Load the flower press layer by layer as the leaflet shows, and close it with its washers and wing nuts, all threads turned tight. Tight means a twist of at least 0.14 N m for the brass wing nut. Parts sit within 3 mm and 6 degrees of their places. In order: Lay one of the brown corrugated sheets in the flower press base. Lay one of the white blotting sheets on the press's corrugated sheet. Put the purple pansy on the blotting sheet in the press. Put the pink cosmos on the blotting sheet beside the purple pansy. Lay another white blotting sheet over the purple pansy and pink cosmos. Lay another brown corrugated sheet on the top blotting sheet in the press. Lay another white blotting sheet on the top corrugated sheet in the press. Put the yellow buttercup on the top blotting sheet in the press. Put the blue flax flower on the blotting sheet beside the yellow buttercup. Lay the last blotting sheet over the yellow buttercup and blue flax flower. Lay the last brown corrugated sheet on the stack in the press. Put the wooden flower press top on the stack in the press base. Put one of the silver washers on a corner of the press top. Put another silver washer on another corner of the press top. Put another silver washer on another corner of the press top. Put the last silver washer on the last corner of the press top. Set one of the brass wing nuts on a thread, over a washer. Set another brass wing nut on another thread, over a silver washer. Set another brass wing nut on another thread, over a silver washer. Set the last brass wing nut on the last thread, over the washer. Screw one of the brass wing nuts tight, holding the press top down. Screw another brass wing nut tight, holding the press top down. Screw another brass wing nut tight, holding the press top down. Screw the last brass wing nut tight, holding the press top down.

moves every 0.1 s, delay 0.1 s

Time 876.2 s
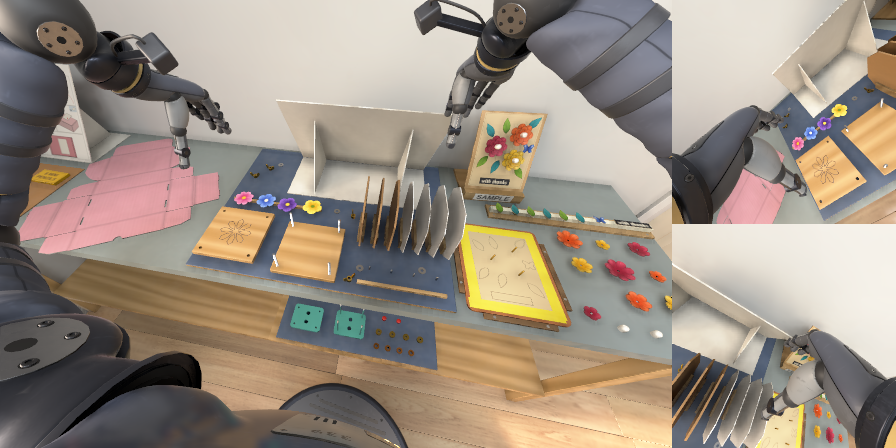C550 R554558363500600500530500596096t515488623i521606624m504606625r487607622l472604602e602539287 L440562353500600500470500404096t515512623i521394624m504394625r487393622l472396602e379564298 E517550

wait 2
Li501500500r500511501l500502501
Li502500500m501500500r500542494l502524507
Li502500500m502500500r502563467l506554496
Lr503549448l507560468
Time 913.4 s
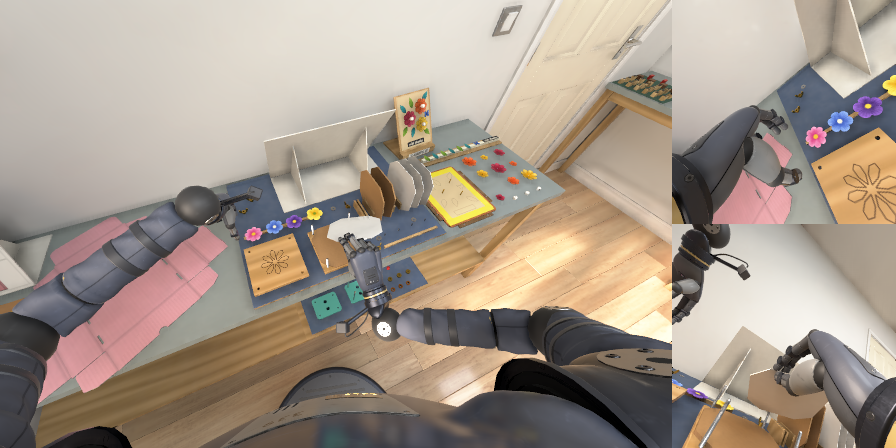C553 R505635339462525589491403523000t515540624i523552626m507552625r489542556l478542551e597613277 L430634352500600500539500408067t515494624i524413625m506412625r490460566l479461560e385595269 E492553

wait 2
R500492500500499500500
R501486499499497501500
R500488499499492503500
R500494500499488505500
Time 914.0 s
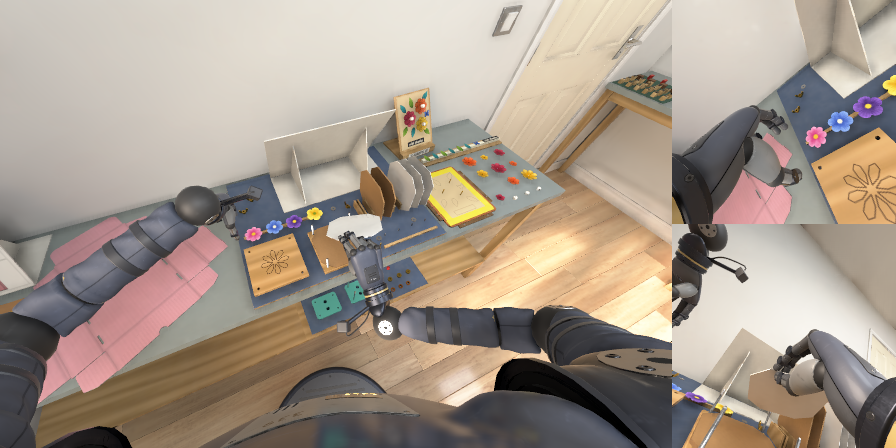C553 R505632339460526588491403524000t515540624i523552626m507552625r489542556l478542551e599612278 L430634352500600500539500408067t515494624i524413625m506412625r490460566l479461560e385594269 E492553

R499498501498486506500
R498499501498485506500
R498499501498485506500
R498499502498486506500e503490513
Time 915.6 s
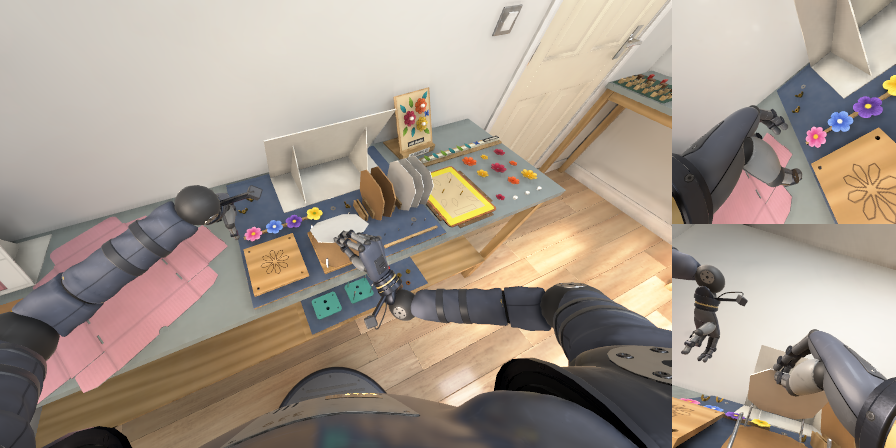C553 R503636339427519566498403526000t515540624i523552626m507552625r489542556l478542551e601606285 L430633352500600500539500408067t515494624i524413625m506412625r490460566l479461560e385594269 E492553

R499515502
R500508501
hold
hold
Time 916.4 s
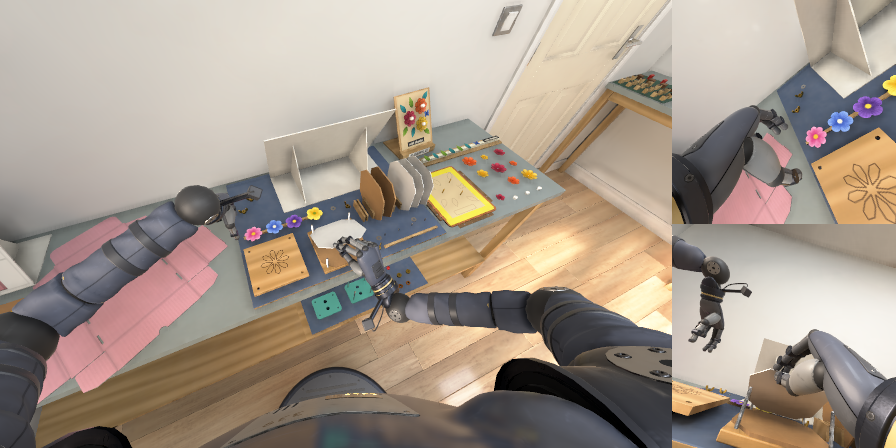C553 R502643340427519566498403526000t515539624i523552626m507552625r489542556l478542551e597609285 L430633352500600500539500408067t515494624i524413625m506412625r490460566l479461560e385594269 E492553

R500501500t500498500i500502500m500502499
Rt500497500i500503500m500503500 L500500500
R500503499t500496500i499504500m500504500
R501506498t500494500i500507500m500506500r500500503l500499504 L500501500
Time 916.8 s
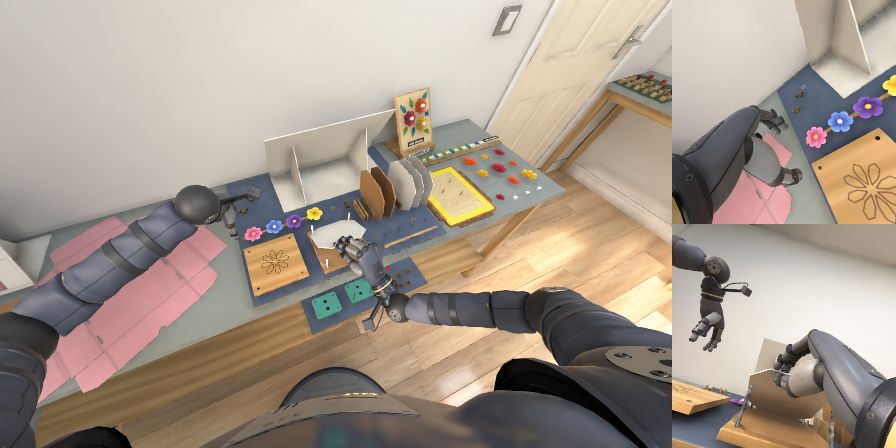C553 R502643340427519566498403526005t515536624i523555626m507556625r489542556l478542551e597610285 L430633352500600500539500408067t515494624i524413625m506412625r490460566l479461560e385594269 E492553

R502510496m500505500r500499504l500499503e495502501
R502513495r500498507l501498505
R502515495r500499504l500500503
R502516493r500501503l500500503
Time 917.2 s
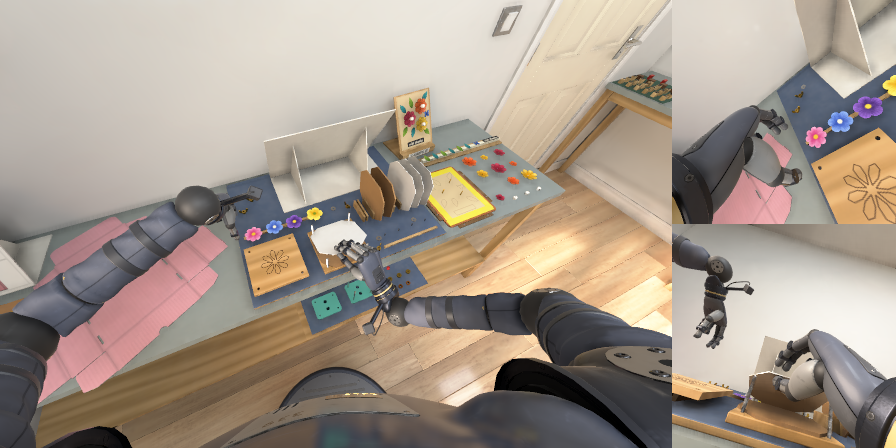C553 R503648338427519566498403526014t515531624i524561626m507560625r490541562l478540555e596611285 L430634352500600500539500408067t515494624i524413625m506412625r490460566l479461560e385595269 E492553

R502515494r500500502
R503514494r500500502l501500502 L501500501
R504512492 L506503505
R504509490r500500501 L513506510
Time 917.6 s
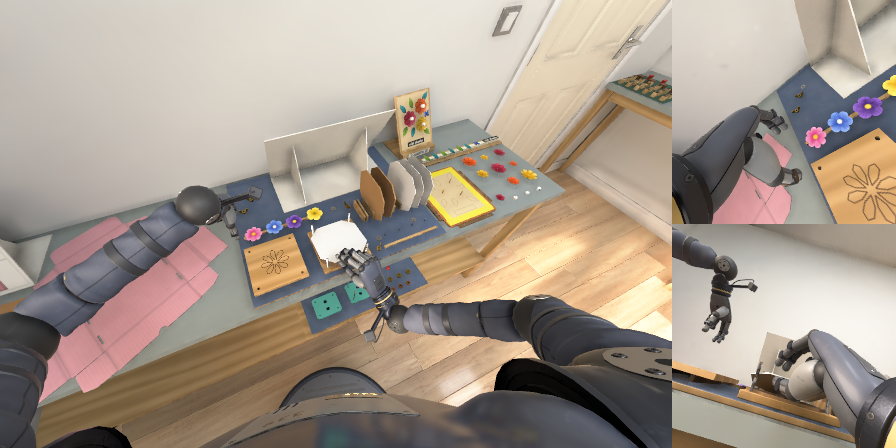C553 R504654335427519566498403526015t515531624i524561626m507560625r490541564l478540558e593614283 L430634352500600500539500408067t515494624i524413625m506412625r490460566l479461560e385595269 E492553

R506506487r500499501l500499501 L523511516
R510503485499501502500 L531515522
R519497491497503507500t500502501 L539519528
R528492499494506513500e510498492 L542520531501500501500
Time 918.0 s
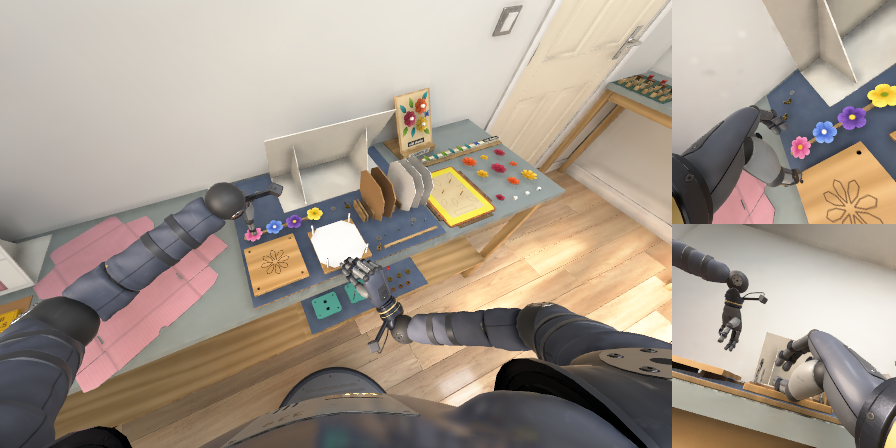C553 R508656330427518566500404527015t515531624i524561626m507560625r490540566l478539559e594615279 L441639360500600500539500408067t515494624i524413625m506412625r490460566l479461560e394598276 E492553

R537487508491509520500m499500500l501500500e511497492 L544521532
R542485513489512524500e512497490 L543522531502499500500
R544484516489513525500 L535525525502499500500
R544484519489513526500 L525527518
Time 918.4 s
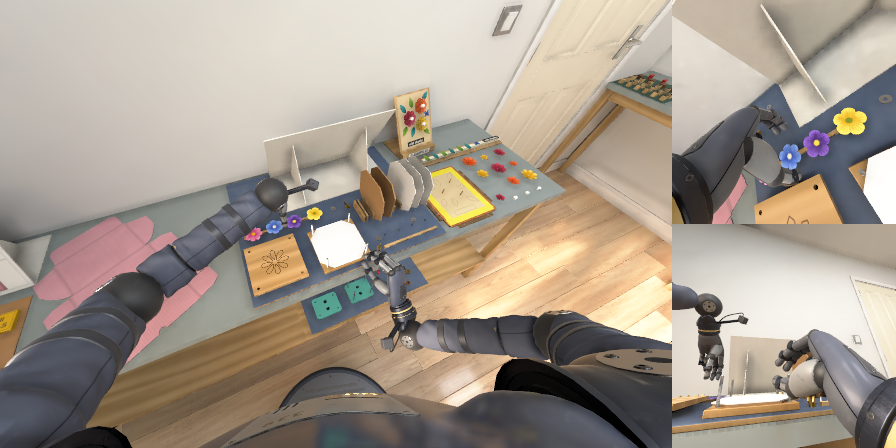C553 R524650334434507575533413538013t515533625i524561626m506561625r490540566l479539559e599613275 L459649373500600501540501408067t515494624i524413625m506412625r490460566l479461560e413602287 E492553

R542486523489513526500 L513524510
R539490528488513526500 L504518504
R536493534488513526500e504496502 L500511500
R535496538488513526500e502496506
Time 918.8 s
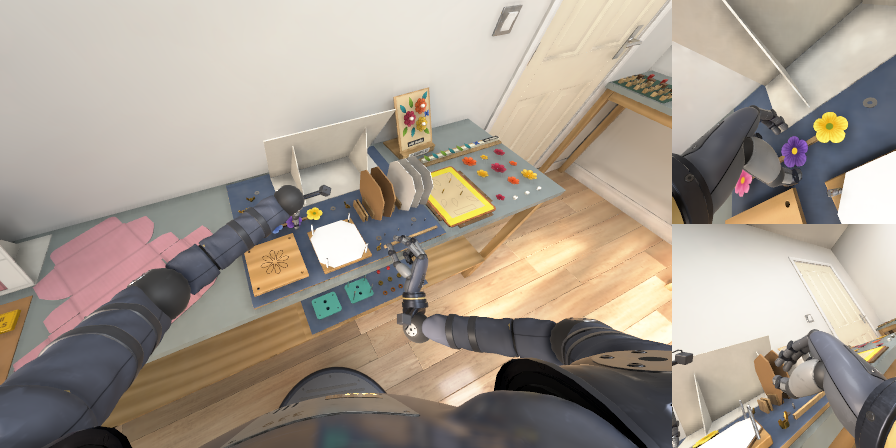C553 R544644347450498587573445541013t515533625i524561626m506561625r490540566l479539559e604611272 L464658377499600502540502408067t515494624i524413625m506412625r490460566l479461560e423604290 E492553

R533498543488513526500e499497508
R531500545489512525500
R527501543490511523500
R523501537490510520500
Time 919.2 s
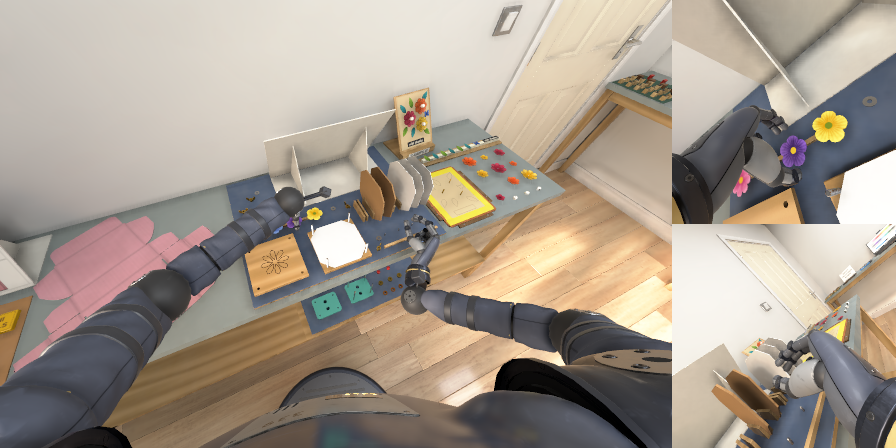C553 R557644364465496594592478533013t515533625i524561626m506561625r490540566l479539559e604610275 L464658377499600502540502408067t515494624i524413625m506412625r490460566l479461560e423604290 E492553

R517501527492507515500
R512501518495505510500
R506500509
R502499503499501501500
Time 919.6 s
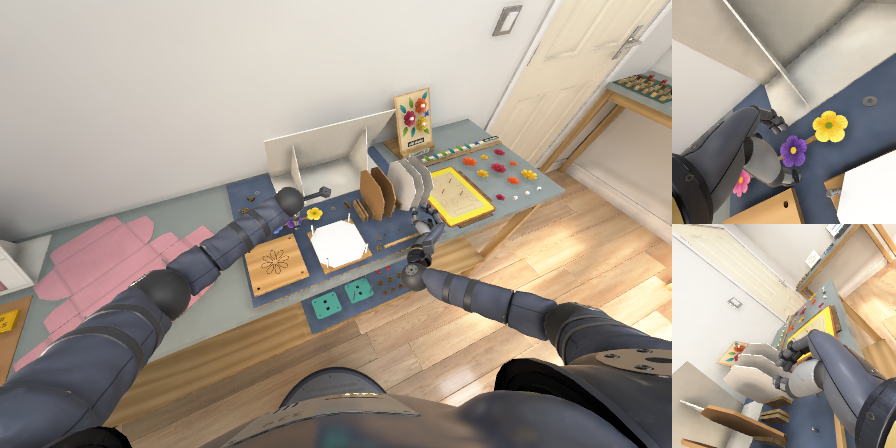C553 R564645375475499597597500525013t515533625i524561626m506561625r490540566l479539559e603610277 L464658377499600502540502408067t515494624i524413625m506412625r490460566l479461560e423604290 E492553

hold
hold
L500505500
L500510500500501501500
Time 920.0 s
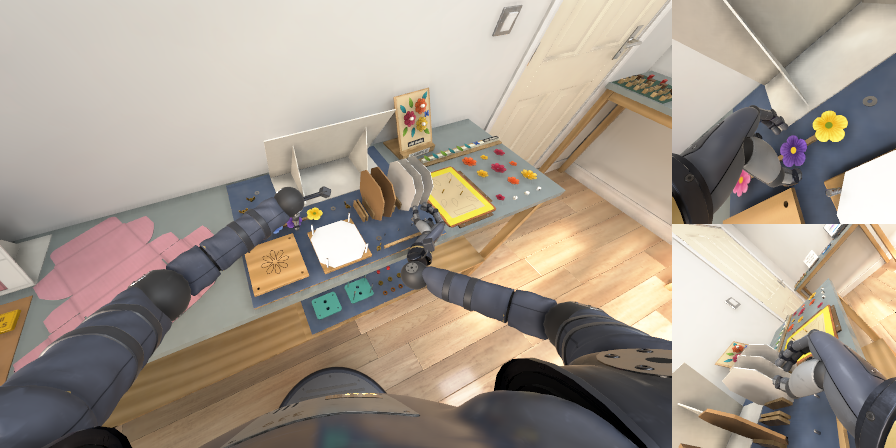C553 R565645375475500597597500525013t515533625i524561626m506561625r490540566l479539559e603610278 L464659377499600502540502408067t515494624i524413625m506412625r490460566l479461560e423604290 E492553

L500512500e501501500
L500511500e501500500
L500506500
hold
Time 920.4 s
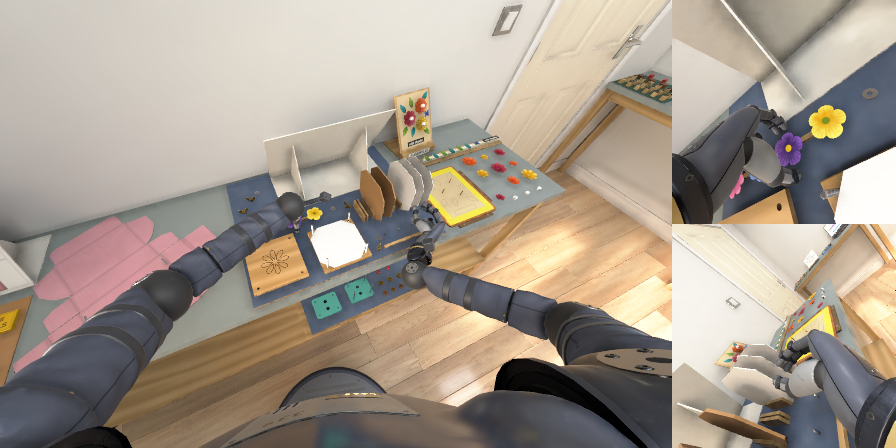C553 R565645375475500597597500525013t515533625i524561626m506561625r490540566l479539559e603610278 L464663377499600502539502408067t515494624i524413625m506412625r490460566l479461560e424604290 E492553

hold
L500502500
hold
Lt501496500i500505500m501504500
L500500500t501495500m501505500
L500498500i500505500m500505500
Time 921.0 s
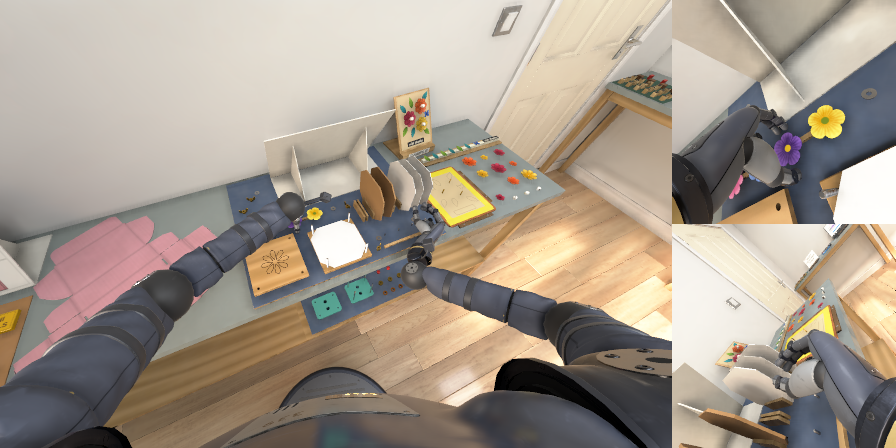C553 R565645375475500597597500525013t515533625i524561626m506561625r490540566l479539559e602610278 L464663377499600502539502408065t514494624i524414625m506413625r490460566l479461560e424604290 E492553

Lt500495500i500505500m500505500
L500498500t500495500i500505500m500505500
Li500505500m500505500
Lt500496500i500505500m500505500
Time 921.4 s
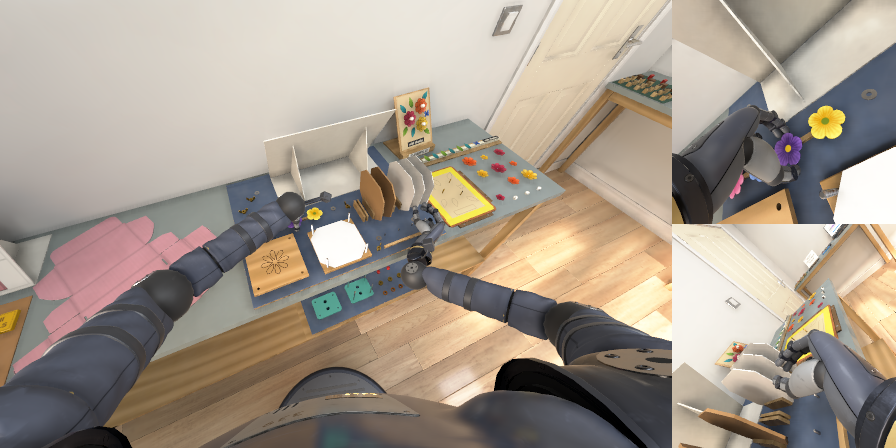C553 R565645375475500597597500525013t515533625i524561626m506561625r490540566l479539559e603610278 L464663377499600502539502408052t515488624i524421625m506420625r490460566l479461560e424604290 E492553

Lt500501500i499500500m500505500
Lt500499500i500501500m500501500
Lt500497500r500500499l500500499
L500499500r500500498l500500498
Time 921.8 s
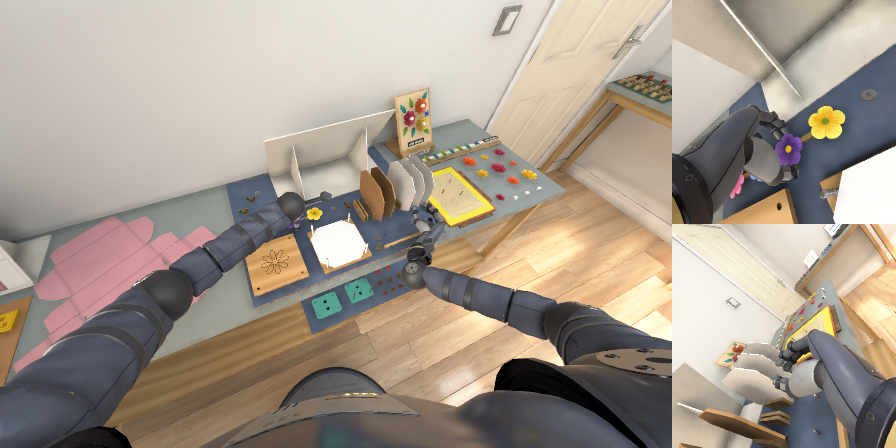C553 R565645375475500597597500525013t515533625i524561626m506561625r490540566l479539559e603609278 L464662377499600502539502408050t515488624i523423625m506424626r490460566l479461560e424604290 E492553

L500492500r500500498
L501483499r500500498
L506475494
L513470488
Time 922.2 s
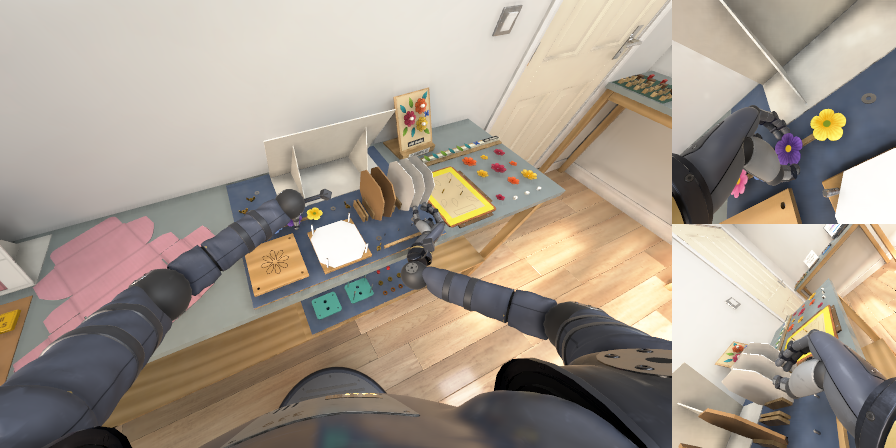C553 R565645375475500597597500525013t515533625i524561626m506561625r490540566l479539559e603610278 L464659377499600502539502408049t515487624i524423625m506423626r490460564l478461558e423604290 E492553

L525468480
L535469472e506500502
L540472467500500500500e511501503
L541478466e516503502
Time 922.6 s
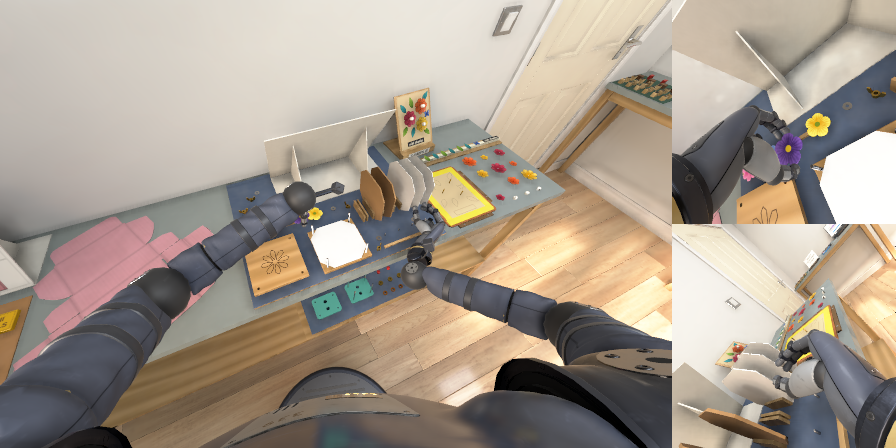C553 R565645375475500597597500525013t515533625i524561626m506561625r490540566l479539559e603609278 L474646369499600502539503408049t515487624i524423625m506423626r490460564l478461558e424603291 E492553

L538501468
L533524473
L523536481
L514535489
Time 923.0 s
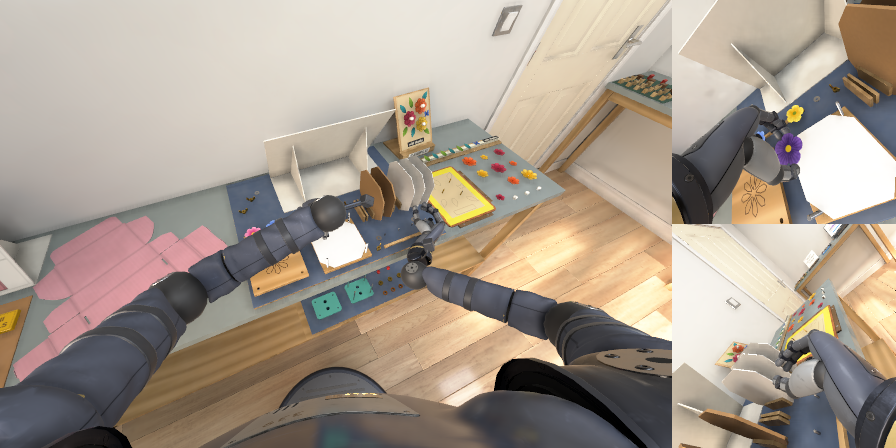C553 R565645375475500597597500525013t515533625i524561626m506561625r490540566l479539559e602609278 L490645356499600503539503408049t515487624i524423625m506423626r490460564l478461558e431607289 E492553

L506528495
L501520498
L499510499
L500503500
